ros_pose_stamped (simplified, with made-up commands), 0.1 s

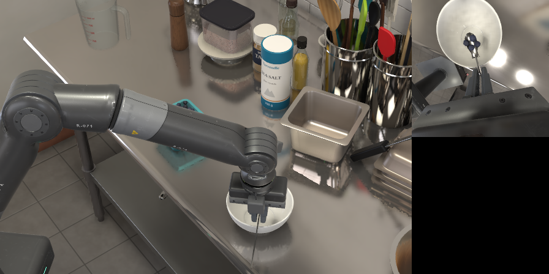R 647 183 111, 1 13 -99, 100 -3 1, 7. Camera 722 -722 1214, -14 71 -69, 99 15 -4
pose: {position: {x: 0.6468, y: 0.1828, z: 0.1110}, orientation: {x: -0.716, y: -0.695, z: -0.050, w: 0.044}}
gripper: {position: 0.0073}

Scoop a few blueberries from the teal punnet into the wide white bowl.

pose: {position: {x: 0.6468, y: 0.1834, z: 0.1099}, orientation: {x: -0.714, y: -0.697, z: -0.047, w: 0.041}}
gripper: {position: 0.0000}
